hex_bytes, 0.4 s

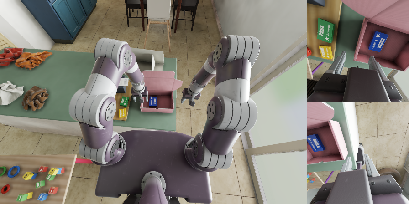R 218 705 379, -8 100 1, 100 8 -5, 40. L -86 723 406, 0 100 0, 100 0 3, 71. Base. Head 3 62. Camera 844, 0 88 47, 100 0 0

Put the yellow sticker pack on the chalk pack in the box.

7FB7F17FC8008008009215B31DE7E77FF8026AD3EC800800800800800
